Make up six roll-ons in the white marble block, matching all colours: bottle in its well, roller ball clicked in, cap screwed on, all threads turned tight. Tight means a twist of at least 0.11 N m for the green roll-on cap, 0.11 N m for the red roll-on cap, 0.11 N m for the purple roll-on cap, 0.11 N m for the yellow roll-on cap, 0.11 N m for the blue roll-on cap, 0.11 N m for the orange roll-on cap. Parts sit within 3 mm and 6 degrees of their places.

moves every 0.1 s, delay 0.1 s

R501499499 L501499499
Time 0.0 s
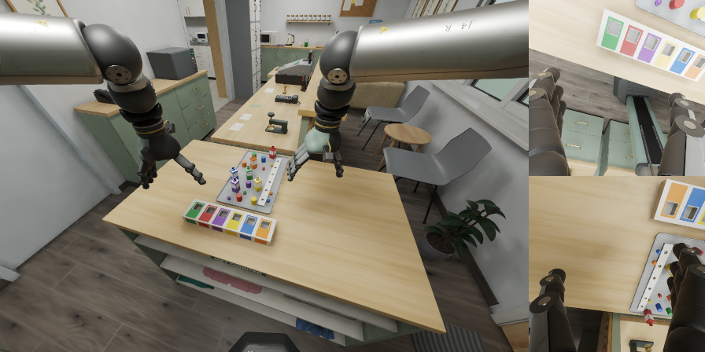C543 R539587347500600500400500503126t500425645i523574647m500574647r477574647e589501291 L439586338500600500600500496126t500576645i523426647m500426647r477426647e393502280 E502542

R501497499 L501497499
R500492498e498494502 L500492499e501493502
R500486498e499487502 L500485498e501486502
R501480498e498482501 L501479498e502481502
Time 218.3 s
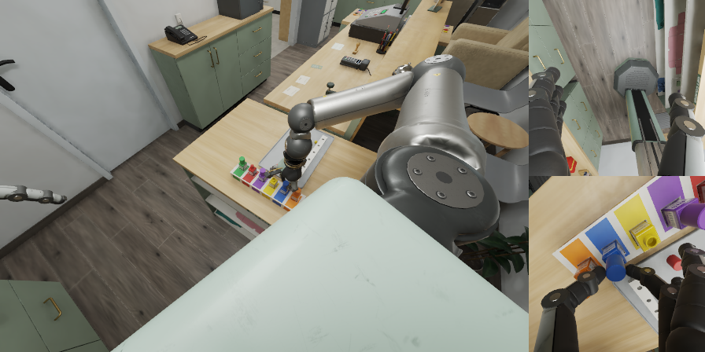C557 R523650338496600507450492586023t500477645i523579645m500518646r477578645e594552342 L382580275500600500579500561126t500576645i523426647m500426647r477426647e385495201 E462557

R501499499500453501500t500493500i500513492m500509500r500514492
R501499499500448501500t500496500i500514492m500506500r500514492
R501499500500445500500t500499500i500512492m500502500r500513491
R500500500500445500500t500501500i500512491r500512491e500498501
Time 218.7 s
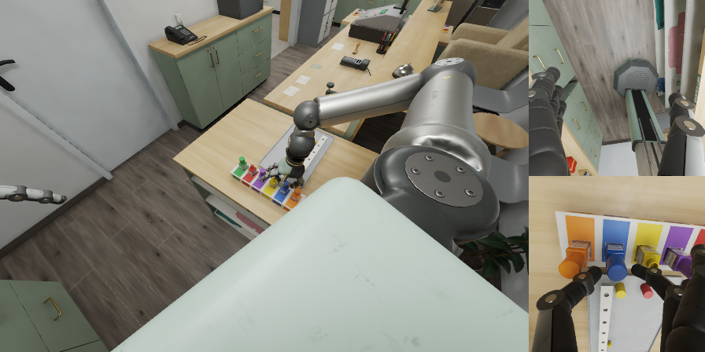C557 R523650338492600502405491531036t500472645i523592638m500526647r477591638e598552339 L382580275500600500579500561126t500576645i523426647m500426647r477426647e385495201 E462557

R500500499500445501500i500506495r500510492
R500499499500445501500
R500499499500445500500t500501500i500504497e492497507
R500499500500444500500r500502499
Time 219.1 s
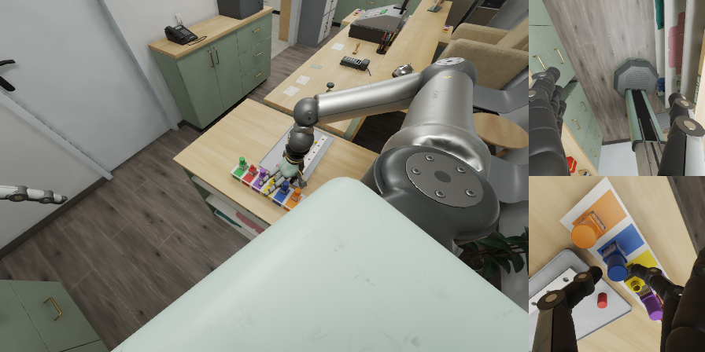C557 R523650338492600495414491450035t500473645i523597634m500525647r477601630e598552339 L382580275500600500579500561126t500576645i523426647m500426647r477426647e385495201 E462557

R499499500500446501500i500504497
R499499499500445501500i500504496
R500499499501445500500e485497510
R500499499500445500500
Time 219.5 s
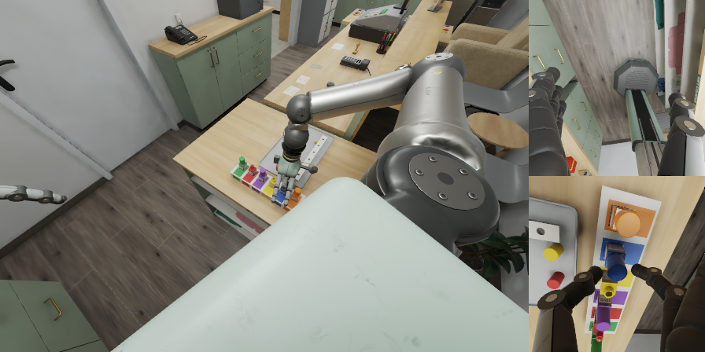C557 R523650338498600491480491402035t500473645i523600631m500525647r477603629e594551342 L382580275500600500579500561126t500576645i523426647m500426647r477426647e385495201 E462557

R499499499500446500500i500503498
R500499498500445500500e484498509
R500499498500445501500i500504496
R500499499500445501500i500502498e488495507
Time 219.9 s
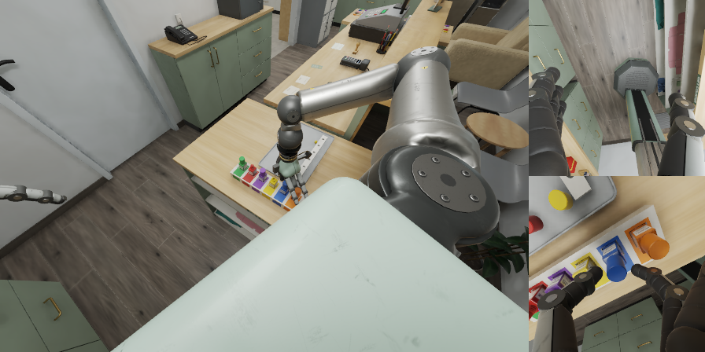C557 R523650338505600493559491420035t500473645i523601630m500525647r477603629e588550346 L382580275500600500579500561126t500576645i523426647m500426647r477426647e385495201 E462557

R500500498500445500500
R500499498500446500500
R500499498500446500500
R500499499500445501500
